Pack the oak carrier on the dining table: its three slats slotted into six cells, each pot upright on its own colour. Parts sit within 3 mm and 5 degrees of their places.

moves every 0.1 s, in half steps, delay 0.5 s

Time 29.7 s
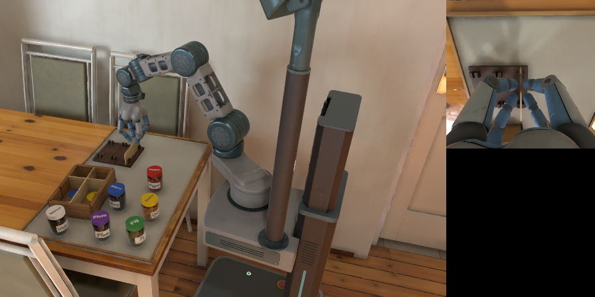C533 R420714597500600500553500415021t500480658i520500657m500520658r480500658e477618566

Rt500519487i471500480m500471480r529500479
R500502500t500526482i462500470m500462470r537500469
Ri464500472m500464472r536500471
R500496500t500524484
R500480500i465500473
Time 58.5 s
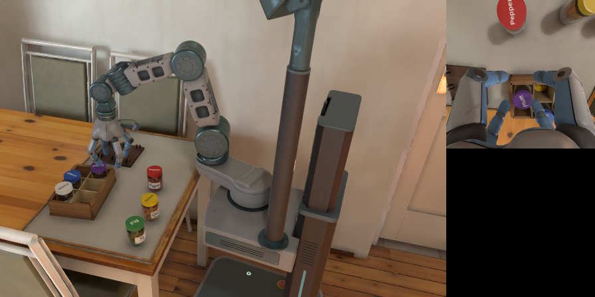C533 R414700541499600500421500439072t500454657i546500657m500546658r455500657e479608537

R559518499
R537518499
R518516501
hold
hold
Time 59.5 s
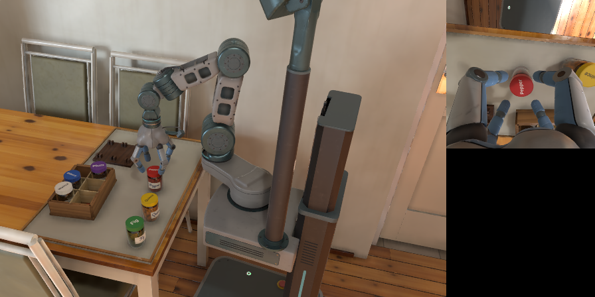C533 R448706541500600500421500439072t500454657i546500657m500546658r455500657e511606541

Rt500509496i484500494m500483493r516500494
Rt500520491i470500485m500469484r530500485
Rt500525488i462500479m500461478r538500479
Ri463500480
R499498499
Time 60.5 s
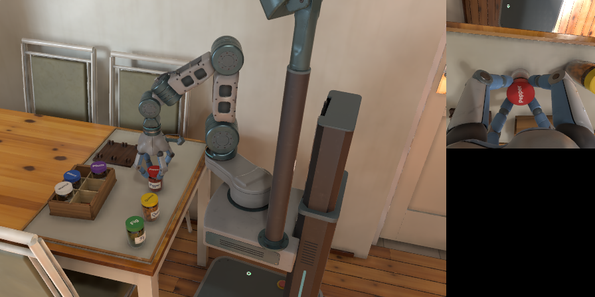C533 R448713541500600500421500439047t500467656i533500656m500533657r467500656e506606543

R424444452
R415454450
R414460448
R412466447
R412472447
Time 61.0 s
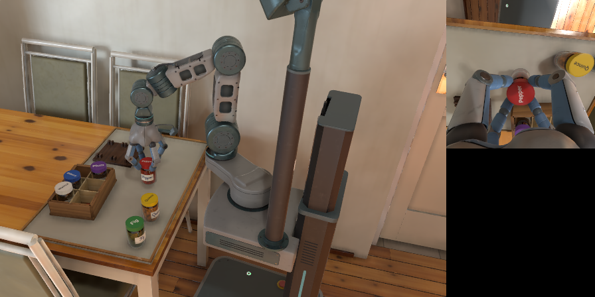C533 R441700536500600500421500439047t500467656i533500656m500533657r467500656e507606544

R410478447
R412482447
R421490452
R434496459
R454504473
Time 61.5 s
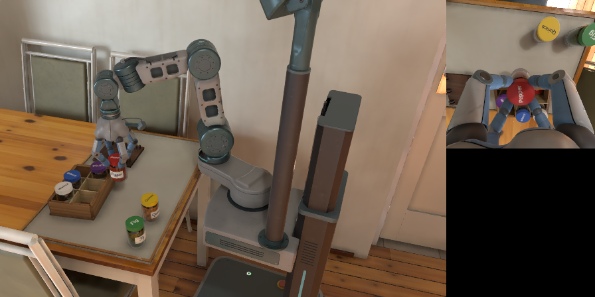C533 R418689523501600500421500439047t500467656i533500656m500533657r467500656e489607536

R471508484
R487504493
hold
R500498500
hold
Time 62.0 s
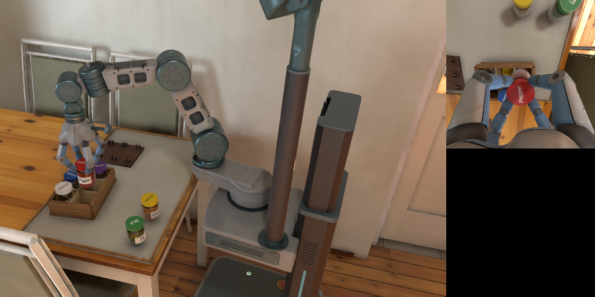C533 R397686510501600500421501439047t500467656i533500656m500533657r467500656e468612526

R500502500
R500520500
R499542501
R499566501
R500576500
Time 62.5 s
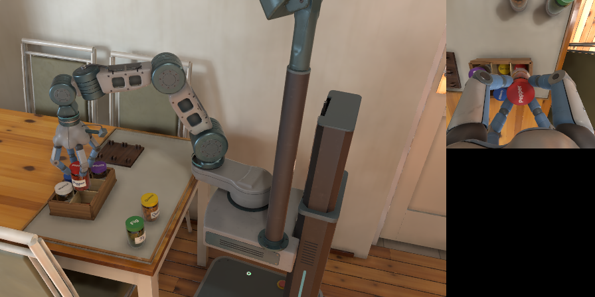C533 R394687509500600500421500439047t500467656i533500656m500533657r467500656e464613524

R500570500
R501554501
R501536501
R500520500
R500508500
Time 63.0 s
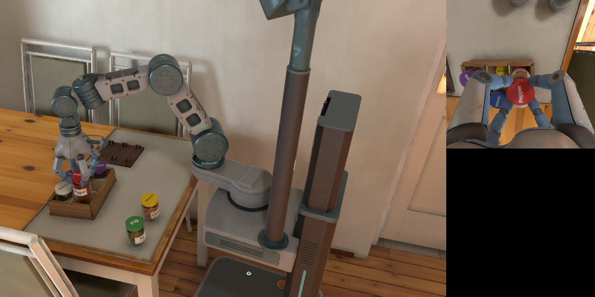C533 R394699509500600500421500439047t500467656i533500656m500533657r467500656e462614524

R500504500
hold
hold
Rt500518493i471499487m500470486r529499487
Rt500506498i490500496m500489496r510500496
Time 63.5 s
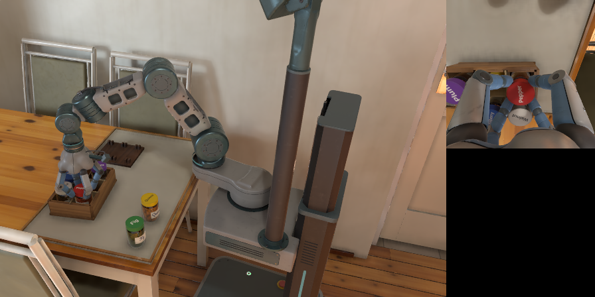C533 R394710509500600500421500439047t500467656i533500656m500533657r467500656e459617523

Rt500499500i501500500m500501500r499500500
Rt500497500i503500500m500503500r497500500
Rt500496500i505500500m500505500r495500500
Rt500490501i510500501m500511500r489500501
Ri508500501
Rm500506500r494500501
hold
Rr499500500
R501498501i501500500
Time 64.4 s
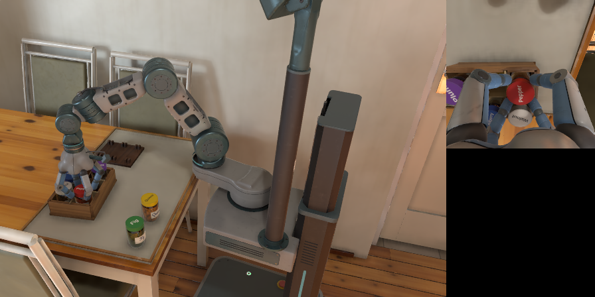C533 R394710509500600500421500439056t500462656i538500656m500537657r463500657e459617523

R501482501
R506462500
R532454495
R565458490
R593472489
R604486489
R610496489
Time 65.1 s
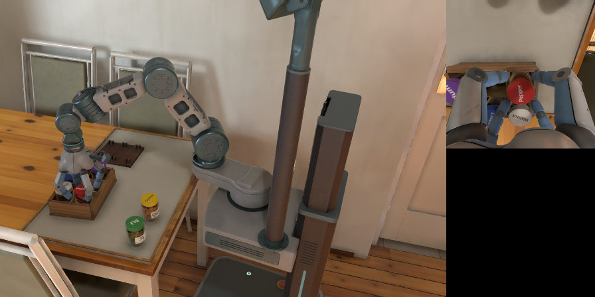C533 R394709509500600500421500439072t500454657i545500657m500545657r455500658e459617523

R611500487e583482532
R611504487e579488536
R609510488
R597514488
R579518490
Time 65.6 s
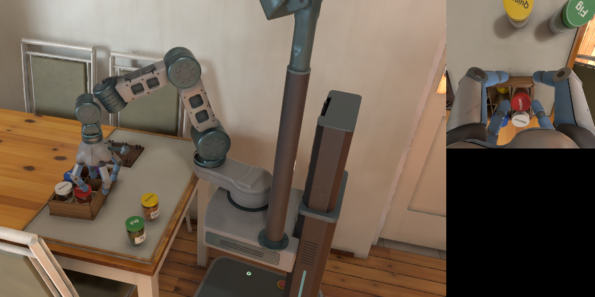C533 R412700506499600500421499439072t500454657i545500657m500545657r454500658e477609527

R556520493
R532518495
R516512498
hold
hold
